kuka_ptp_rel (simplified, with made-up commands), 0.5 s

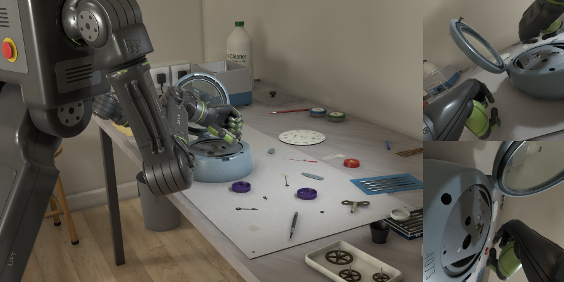R joints 6 16 -36 112 -37 -78 -3, 462 -208 84, 29 -74 -61, 93 37 0, 2, tips 18 35 106, 18 60 108, 6 44 74, -10 41 66, -21 39 59. L joints 46 40 -94 109 -13 -45 95, 433 43 26, 22 -29 -93, -91 29 -31, 3, tips 17 -34 107, 18 -60 107, 6 -43 74, -10 -40 66, -21 -39 59. Torso joints 447. Base. Camera -620 -997 554, 73 60 -33, 62 -78 -4

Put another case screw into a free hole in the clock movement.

R: PTP_REL {A1 -0.56, A2 1.40, A3 10.51, A4 6.81, A5 20.16, A6 -0.86, A7 -1.48}
R: GRIP(1.8)
L: GRIP(2.9)
